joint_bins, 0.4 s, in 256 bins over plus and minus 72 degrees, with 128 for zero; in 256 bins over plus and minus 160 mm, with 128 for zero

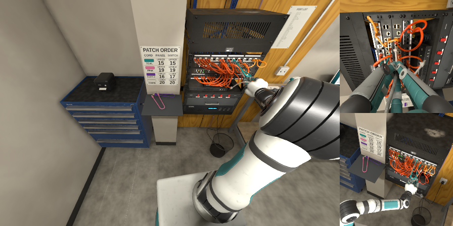R joints 52 5 121 119 49 102, 564 -382 1262, 98 -19 -9, 11 83 -55, 2, tips 0 -7 149, 8 -2 151, 6 8 152, -5 9 151, -8 -2 151. Torso joints 675. Base. Camera 20 173 1622, 68 -10 -73, -15 -99 0

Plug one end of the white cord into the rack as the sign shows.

127 128 127 128 126 127 108 128 128 128 128 128 128 128 128 128 128 128 128 128 128 128 128 128 128 128
